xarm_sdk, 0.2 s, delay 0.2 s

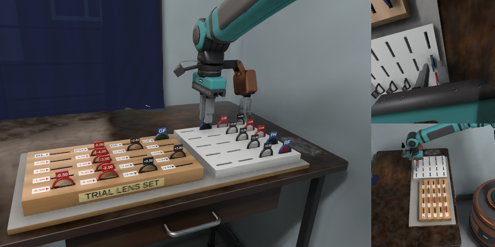R 751 -56 69, 0 0 -100, 100 1 0, 21. Camera 68 317 338, 85 -39 -35, -40 -92 4
arm.set_servo_cartesian([751.1, -56.4, 68.5, -179.9, -0.1, 90.7])
arm.set_gripper_position(160)

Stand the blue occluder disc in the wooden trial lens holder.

arm.set_servo_cartesian([750.7, -56.4, 66.5, -179.9, -0.1, 90.7])
arm.set_gripper_position(1)
